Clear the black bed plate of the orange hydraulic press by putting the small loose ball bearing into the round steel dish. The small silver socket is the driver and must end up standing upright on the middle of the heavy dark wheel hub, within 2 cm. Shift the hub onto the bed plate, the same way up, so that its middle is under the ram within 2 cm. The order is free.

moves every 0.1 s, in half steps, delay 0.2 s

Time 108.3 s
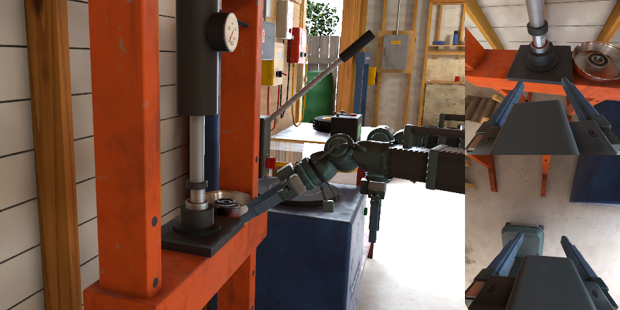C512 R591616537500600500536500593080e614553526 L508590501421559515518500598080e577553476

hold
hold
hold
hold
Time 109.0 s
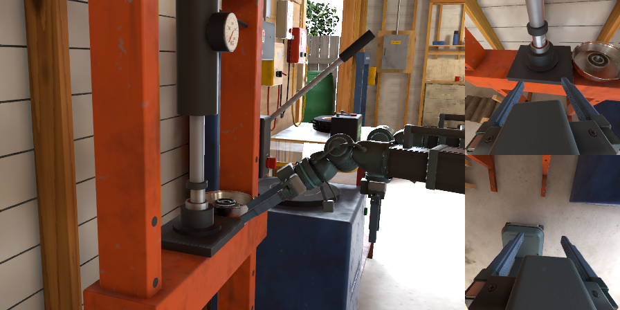C512 R591616537500600500536500593080e614553526 L508590501420559515518500598080e577553476

done
